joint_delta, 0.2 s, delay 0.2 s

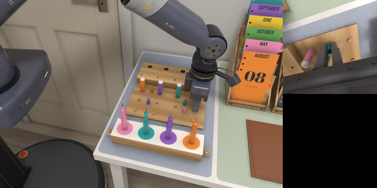R joints -7 71 54 0 55 16, 651 69 23, 0 0 -100, -17 -99 0, 12. Torso joints 545. Base. Camera 535 -436 537, -8 72 -69, 100 10 -2

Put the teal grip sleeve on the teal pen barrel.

R515384609495485488498 B500500500
